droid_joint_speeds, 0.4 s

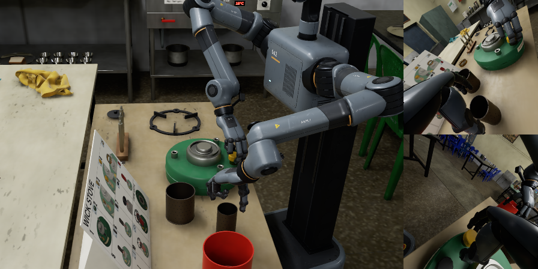R joints 113 38 -114 127 76 -13 27, 363 125 103, -2 -1 -100, -3 100 -1, 47, tips 17 15 124, 26 79 125, 6 79 125, -13 40 67. L joints 85 103 -98 108 135 -47 -59, 506 375 128, 2 0 -100, -51 86 -1, 76, tips 17 0 124, 28 -93 125, 6 -93 125, -13 -40 67. Torso joints 575. Camera 1021 1336 976, -35 -79 -51, -92 38 4

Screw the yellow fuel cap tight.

[-0.35, 0.04, 0.50, -0.20, 1.22, -0.49, -1.65, 0.50, 0.000, 0.000, 0.000, 0.000, 0.000, 0.000, 0.000, 0.000, 0.000, 0.000, 0.000, 0.000, 0.00, 0.00, 0.00, 0.00, 0.01, 0.00, -0.01, 0.21, 0.000, 0.000, 0.000, 0.000, 0.000, 0.000, 0.000, 0.000, 0.000, 0.000, 0.000, 0.000, 0.000]
